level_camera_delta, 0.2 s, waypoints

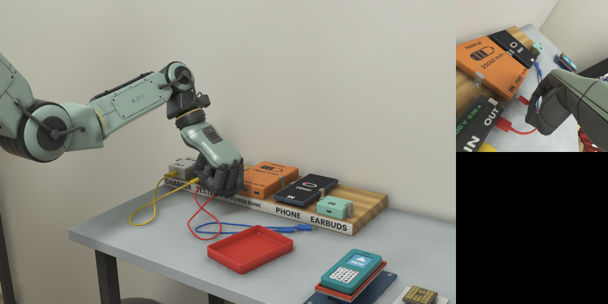R -38 503 1190, -11 99 5, 80 11 -59, 0, tips 22 47 129, 25 62 131, 8 53 77, -13 51 68. Base. Camera 543, -1 32 95, 100 3 0

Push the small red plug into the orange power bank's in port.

R500500500500500500501t502517489i504483488m500500499r500500499 B500500500
